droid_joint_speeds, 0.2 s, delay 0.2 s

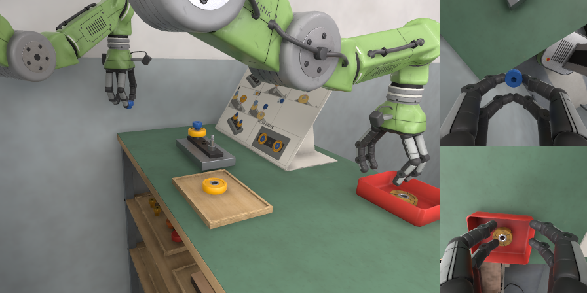R joints 33 26 29 44 138 123 45, 538 -495 76, 1 -1 -100, 51 86 0, 54, tips 19 -35 146, 18 35 146, -18 35 146, -18 -35 146. L joints 3 6 41 72 105 165 123, 532 216 135, 0 0 -100, -94 -35 0, 22, tips 18 19 146, 18 -19 147, -18 -6 142, -18 6 142. Torso joints 793. Base. Camera -149 -426 323, 86 40 -33, 44 -90 5

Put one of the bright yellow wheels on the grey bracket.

[-0.29, -0.84, 0.47, 0.63, -0.28, 0.44, 0.11, 0.57, 0.000, 0.000, 0.000, 0.000, 0.000, 0.000, 0.000, 0.000, 0.000, 0.000, 0.000, 0.000, 0.00, 0.00, 0.00, 0.00, 0.00, 0.00, 0.00, 0.95, 0.000, 0.000, 0.000, 0.000, 0.005, 0.000, 0.000, 0.000, 0.000, 0.000, -0.005, 0.000, 0.000, 0.000, 0.000, 0.00]
